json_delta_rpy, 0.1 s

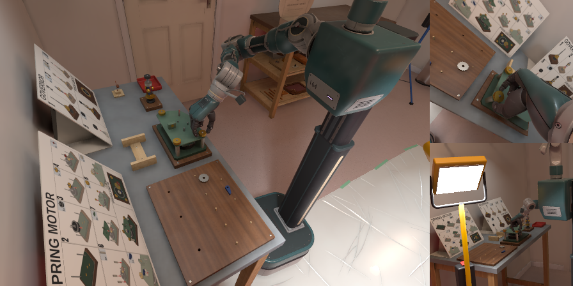R 430 -138 94, -1 -1 -100, 99 17 -1, 18, tips 17 23 124, 15 68 125, 7 45 70, -10 43 61, -22 41 55. Base. Camera 658 470 671, -30 -65 -70, -93 36 7

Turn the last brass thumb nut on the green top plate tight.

{"arm": {"grip": 0.15, "thumb": {"thumb_x": -7.2, "thumb_y": 3.0, "thumb_z": -0.1}, "index": {"index_x": 5.1, "index_y": -3.6, "index_z": -0.3}}}
